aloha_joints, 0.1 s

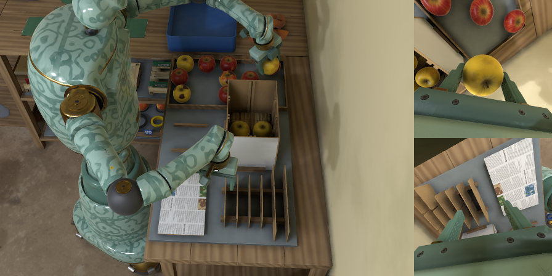R joints 98 63 -93 109 124 -106 0, 449 -318 203, -1 1 -100, -99 17 1, 78. L joints 98 24 -91 72 110 -108 34, 619 184 226, 22 18 -96, 72 64 28, 69. Torso joints 340. Base. Camera 483 -1120 1454, -5 61 -79, 100 5 -2
[1.715, 0.420, -1.592, 1.262, 1.918, -1.888, 0.600, 0.63, 1.716, 1.101, -1.630, 1.907, 2.170, -1.857, -0.008, 0.71, 0.340, 0.000, 0.000, 0.000]

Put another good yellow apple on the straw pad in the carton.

[1.783, 0.320, -1.610, 1.230, 2.029, -1.970, 0.741, 0.62, 1.716, 1.102, -1.630, 1.907, 2.169, -1.857, -0.009, 0.71, 0.340, 0.000, 0.000, 0.000]
